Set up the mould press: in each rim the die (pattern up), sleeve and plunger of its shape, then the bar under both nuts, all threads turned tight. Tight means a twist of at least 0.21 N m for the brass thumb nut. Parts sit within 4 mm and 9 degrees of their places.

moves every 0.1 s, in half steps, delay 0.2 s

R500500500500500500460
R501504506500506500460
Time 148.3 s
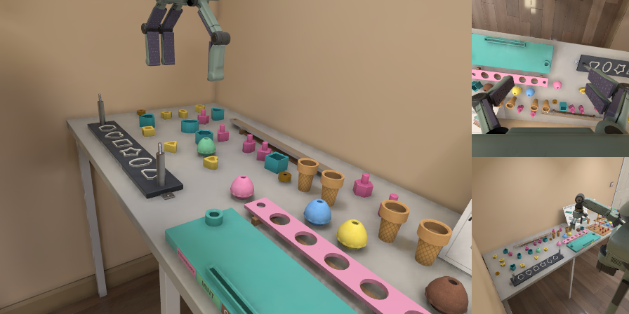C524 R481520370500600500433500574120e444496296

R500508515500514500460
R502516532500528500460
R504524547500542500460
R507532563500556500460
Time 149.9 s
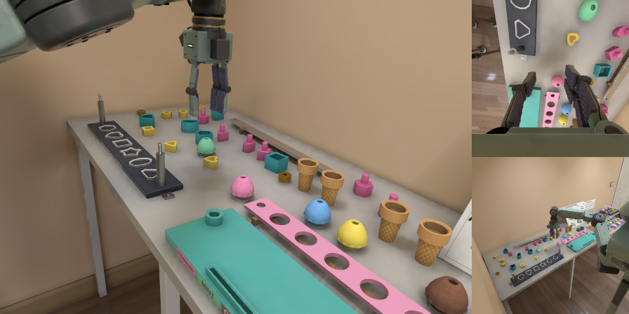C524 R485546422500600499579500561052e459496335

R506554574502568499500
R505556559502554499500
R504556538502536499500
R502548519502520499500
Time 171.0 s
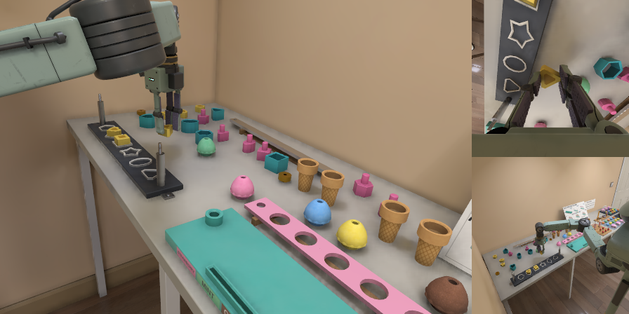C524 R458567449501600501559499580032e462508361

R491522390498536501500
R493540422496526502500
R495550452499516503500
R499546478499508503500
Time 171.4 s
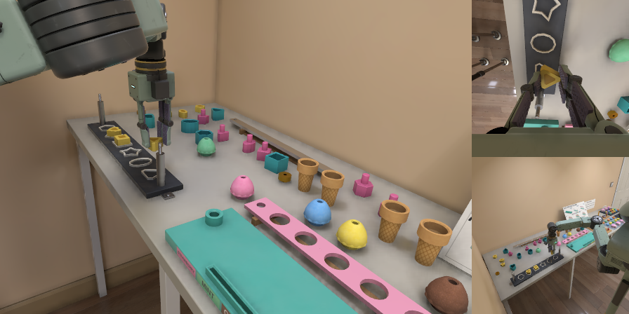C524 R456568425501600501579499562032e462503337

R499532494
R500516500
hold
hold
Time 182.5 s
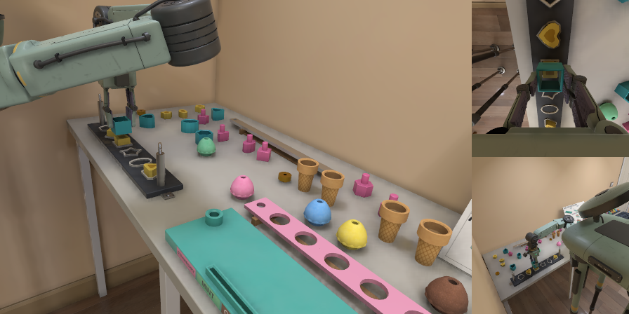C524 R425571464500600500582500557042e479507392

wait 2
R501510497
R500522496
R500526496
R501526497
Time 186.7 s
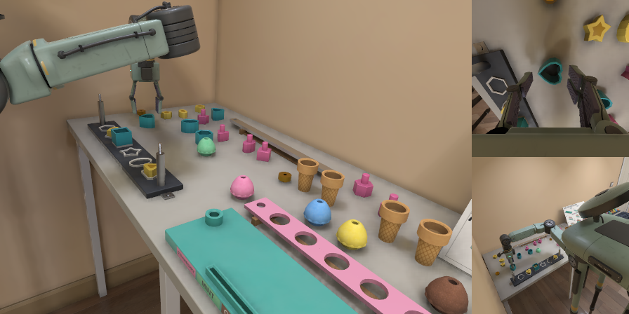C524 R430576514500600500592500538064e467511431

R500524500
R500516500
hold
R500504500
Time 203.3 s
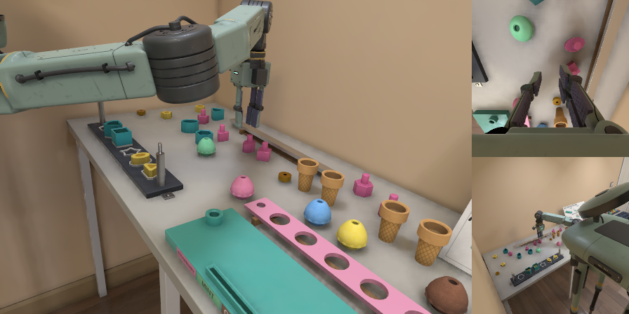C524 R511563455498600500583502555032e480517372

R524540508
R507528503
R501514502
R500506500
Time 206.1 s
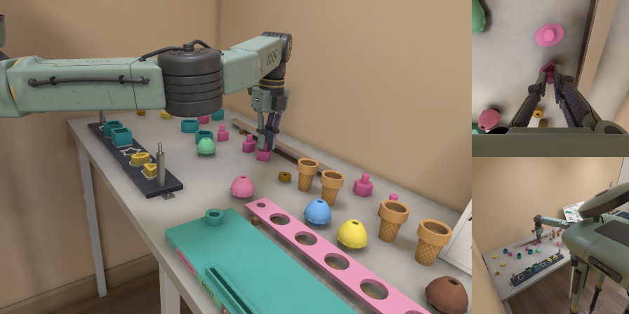C524 R523579459499600500583501555013e482525379

R463434502500508500500
R434430504500512500500
R405434503500518500500
R387448505500522500500
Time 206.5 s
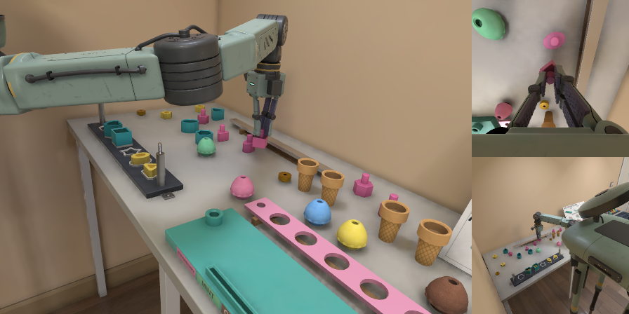C524 R518567459500600500586500552013e481520378

R378458506499524503500
R374468507499524503500
R373474505499524503500e494480494
R369480507499526503500e496480500
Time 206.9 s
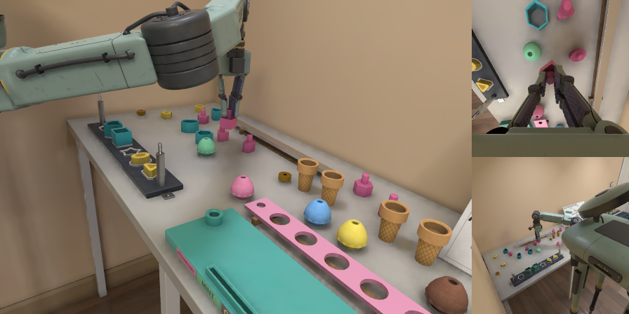C524 R494556460501600500593499538013e479512373

R371484506499526503500e495476510
R369488507499526503500
R369494507501526502500
R368498508501526502500
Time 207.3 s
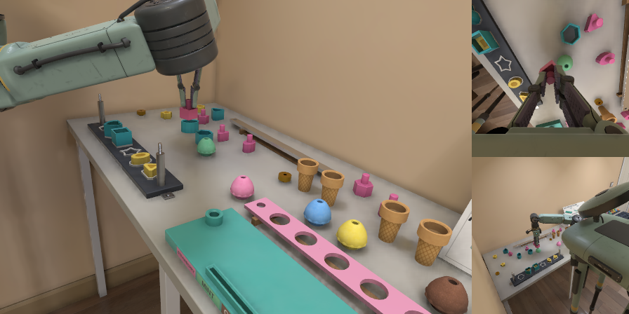C524 R467552461501600500598499520013e478507373

R371504506499524503500
R376512506499524503500e500488552
R393520507501520502500e508512557
R419530507501516502500e506514551
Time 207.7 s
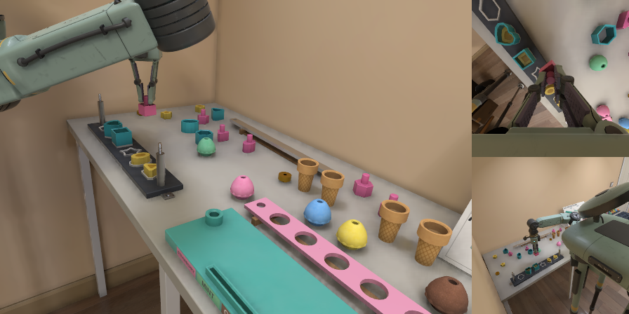C524 R440552462501600500600499502013e476499379

R446538504499510503500
R472534501499506503500
R491526501
R500514500
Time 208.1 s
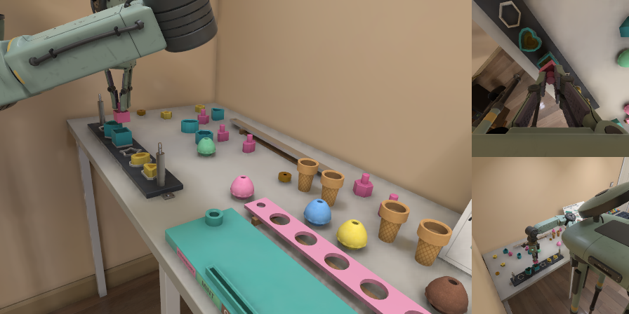C524 R425559463500600500600500492013e477501389

hold
hold
hold
hold
R499512503500498500500
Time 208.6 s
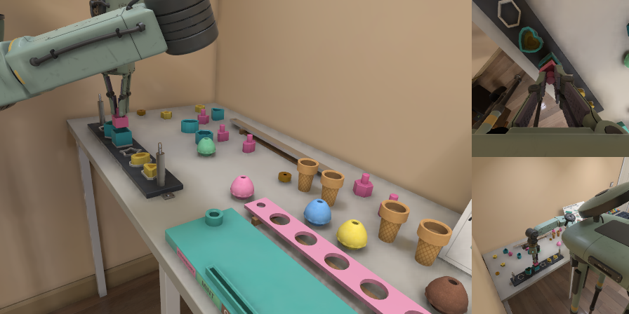C524 R425562463500600500600500491013e477502390

R499524503500496500500
R499530503
R500528500
R500524500
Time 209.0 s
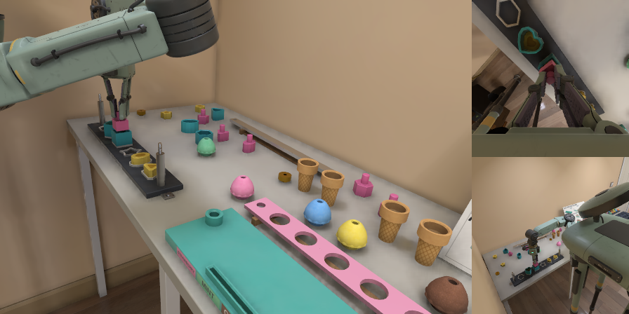C524 R424565464500600500600500493013e478503390

R500520500
hold
R500504500
hold
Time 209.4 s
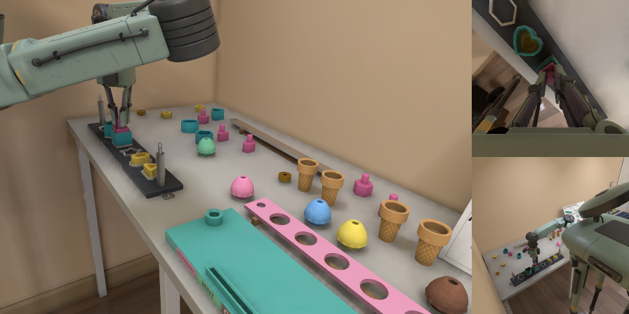C524 R424570464500600500600500493013e478505391

hold
R500500500500500500512
hold
hold
hold
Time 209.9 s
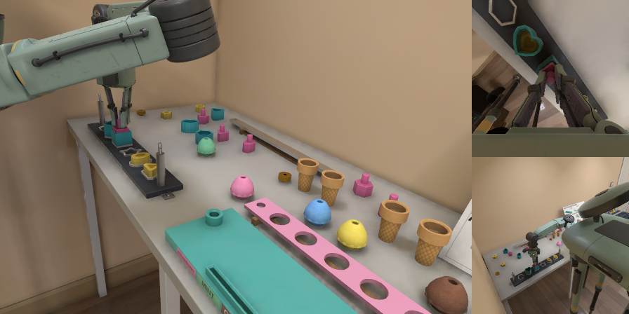C524 R424570464499600500600501493017e478505391

R502494499
R502480499
R502462503
R501448509
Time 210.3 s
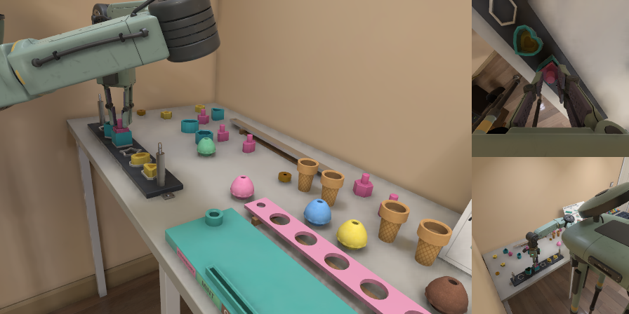C524 R425569464500600500600500493025e478505391

R504450528500498500527
R511462559
R519480590500496500500
R525496610500496500500
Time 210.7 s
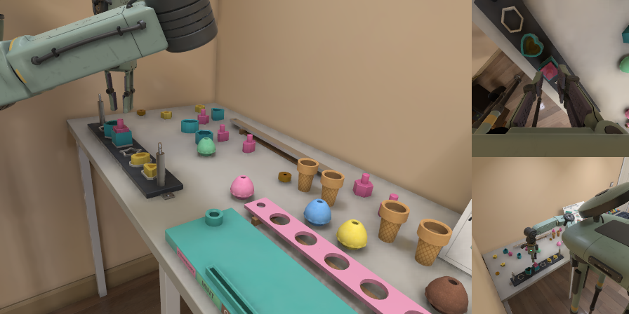C524 R425559468499600500600501494028e477501392

R528508622500496500500
R527516625502496499500
R526522623502494499500
R526524623
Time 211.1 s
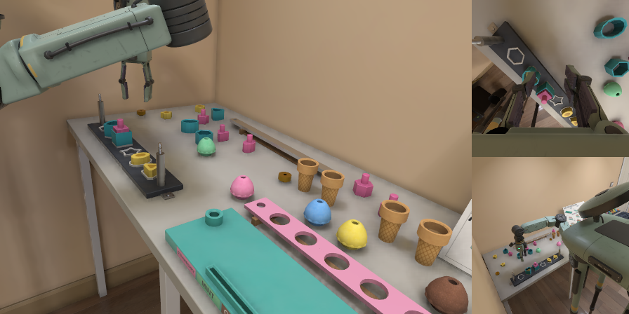C524 R431558491499600499600501497052e474501409

R526528623502496499500
R528534622503496498500
R526540616503496498500
R522544602503496498500
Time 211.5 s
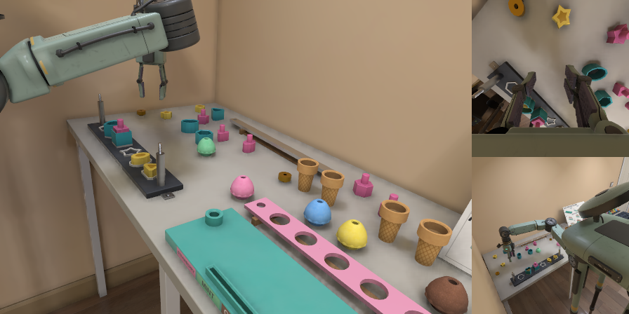C524 R436563517499600499600501500052e467506429

R518548584503496498500
R512552556
R508546531
R503536512
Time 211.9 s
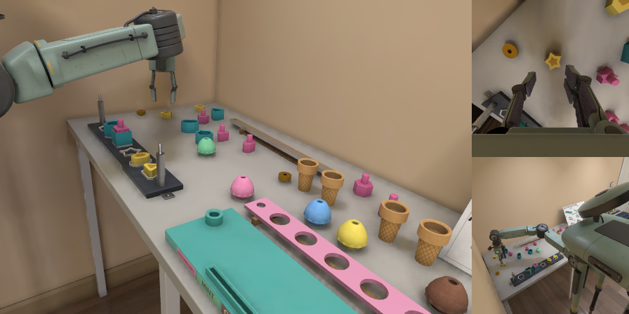C524 R440572536499600499600501503052e456514446

R500522504
hold
R502502499
hold
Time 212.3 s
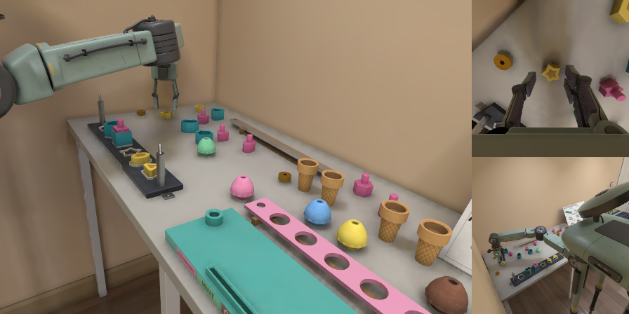C524 R441579539500600500600500503052e454518449

hold
hold
R500512500
R499524498
R499528498
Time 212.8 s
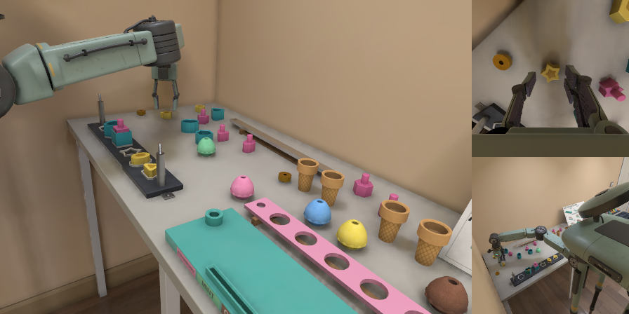C524 R441579539500600500600500503052e455518449

R500522500
R500512500
R500506500
hold
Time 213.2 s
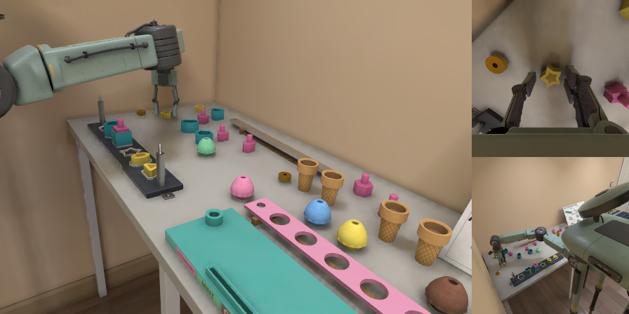C524 R441584539500600500600500503052e455520449

hold
R500500500500500500460
R500500500500500500460
R500500500500500500460
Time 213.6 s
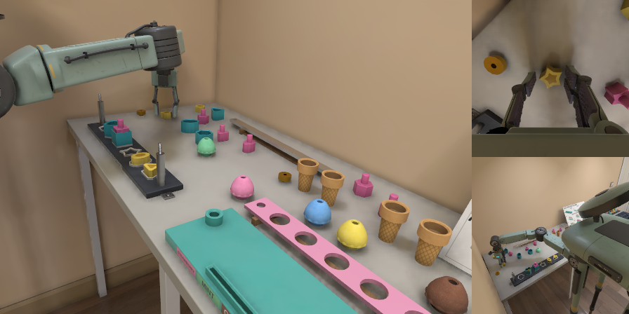C524 R441585539500600500600500503052e455521449

R500500500500500500460
R500500500500500500461
hold
hold
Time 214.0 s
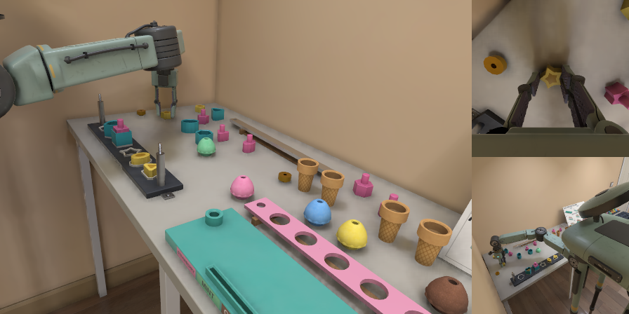C524 R441585539500600500600500503038e455521449

hold
hold
hold
R500486500
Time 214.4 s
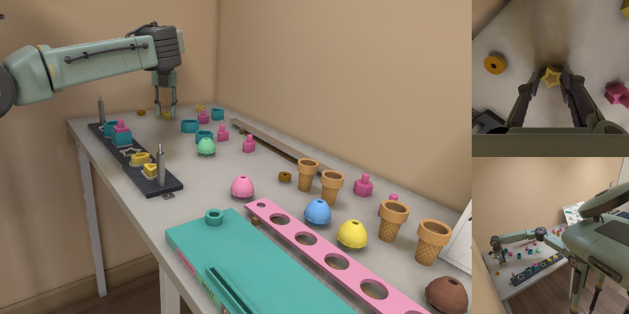C524 R441585539500600500600500503037e455521449

R499470498
R499450487
R498436468
R496428438
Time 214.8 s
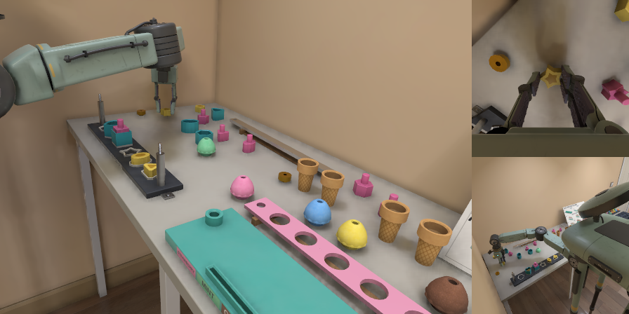C524 R441580538500600500600500503037e455519449

R494432409498502501500
R491446389
R491456382e553474405
R491468378498502501500e547478402
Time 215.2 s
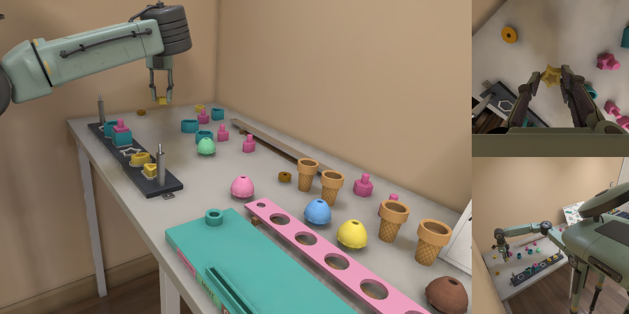C524 R440566524500600501600500502037e462511439

R493476377
R490482372497502502500
R490488376497502502500
R491494373
